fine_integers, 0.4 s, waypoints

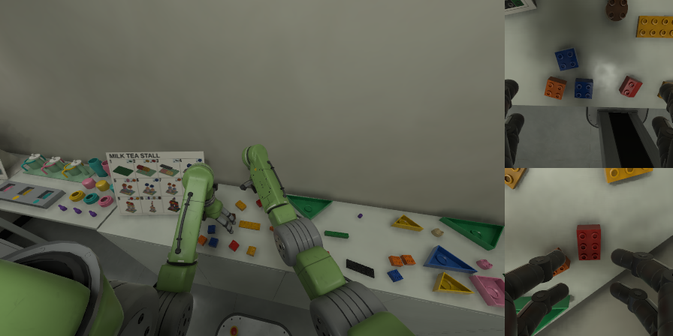R 609 62 86, 12 -12 -98, 71 70 0, 42, tips 18 -29 147, 18 29 147, -18 29 147, -18 -29 147. L 403 221 127, 0 0 -100, 0 -100 0, 126, tips 18 74 147, 18 -74 147, -18 -74 147, -18 74 147. Base. Camera 114 16 731, 71 13 -70, 18 -98 0
60888,6197,8573,11458,27494,-1007,4180,1842,-2900,14674,1842,2879,14655,-1842,2879,14655,-1842,-2876,14654,40261,22055,12712,31415,-17,-17,12610,1842,7400,14657,1842,-7408,14654,-1842,-7408,14654,-1842,7407,14654,0,0,0

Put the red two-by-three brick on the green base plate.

61103,6138,2131,11456,27493,-1011,4208,1842,-2898,14680,1842,2829,14675,-1842,2829,14675,-1842,-2827,14675,40263,22058,12709,31424,-17,-3,12610,1842,7400,14657,1842,-7408,14654,-1842,-7407,14654,-1842,7407,14654,-4,-11,-1
